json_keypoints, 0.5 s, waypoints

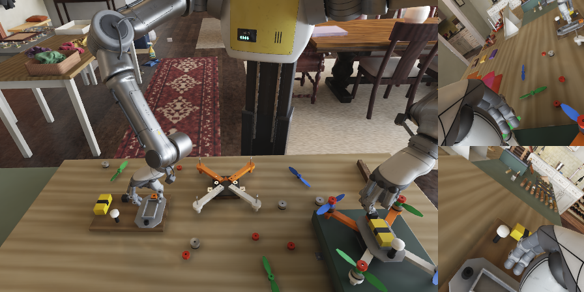R 573 -228 885, 1 -2 -100, 34 -94 2, 48, tips 13 19 134, 25 83 136, 7 83 136, -11 43 71. L 495 396 1039, 1 0 -100, -77 64 -1, 31, tips 15 -27 134, 25 -74 135, 7 -74 135, -11 -44 71. Base. Camera 1029 220 1532, -74 -31 -59, -37 93 -3
{"right": {"points": [572.2, -225.9, 1004.6, 561.6, -195.8, 884.0, 584.7, -259.8, 885.2], "thumb": [13.4, 18.9, 133.9], "index": [25.3, 82.8, 135.6], "middle": [6.6, 83.5, 135.5], "ring": [-10.5, 43.2, 71.1]}, "left": {"points": [494.5, 395.9, 1159.4, 475.9, 412.1, 1039.3, 514.6, 379.6, 1039.6], "thumb": [14.8, -27.5, 134.1], "index": [25.4, -74.1, 135.2], "middle": [6.7, -74.4, 135.3], "ring": [-10.8, -43.7, 71.0]}, "base": [0.0, 0.0, 0.000]}

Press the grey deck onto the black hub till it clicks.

{"right": {"points": [572.2, -225.5, 969.9, 561.0, -195.0, 849.5, 584.6, -259.1, 850.4], "thumb": [13.7, 19.4, 133.9], "middle": [6.5, 83.1, 135.5], "ring": [-10.6, 43.2, 71.2]}, "left": {"points": [494.5, 395.8, 1159.6, 475.9, 412.0, 1039.4, 514.6, 379.5, 1039.7], "thumb": [14.5, -26.8, 134.0], "index": [25.4, -73.3, 135.2], "middle": [6.7, -75.0, 135.3], "ring": [-11.0, -43.5, 70.4]}}
